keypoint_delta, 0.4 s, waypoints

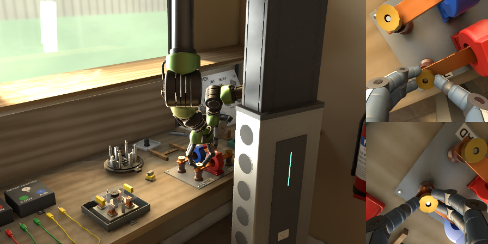R 123 630 1494, 0 100 -6, -2 -6 -100, 17, tips 0 -18 144, 12 15 146, -12 19 146. L 57 630 1296, -7 100 -1, 98 7 18, 18, tips 0 18 144, 12 -17 146, -12 -19 146. Base. Camera 702, 0 33 94, 100 1 0

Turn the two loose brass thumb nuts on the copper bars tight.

R506499495508500483470502537t500527487i500480490m500475489 L496499490485499487531502539t500474486i500522491m500522490 B499501500
